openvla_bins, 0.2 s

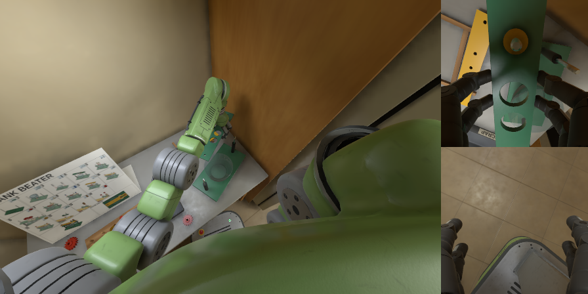R 313 691 866, 37 69 62, -49 71 -50, 126, tips 18 -74 147, 18 74 147, -18 74 147, -18 -74 147. L -11 -76 744, 0 50 87, 91 36 -21, 49, tips 19 32 146, 18 -33 146, -18 -33 146, -18 32 146. Base. Head -20 60. Camera 1660, 0 -50 -87

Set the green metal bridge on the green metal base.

128 128 128 128 128 128 255 128 128 128 128 128 128 128 128 128 128 128 128 134 127 123 128 138 148 70 128 128 128 128 128 128 128 128 128 128 128 128 128 128 128 128 128
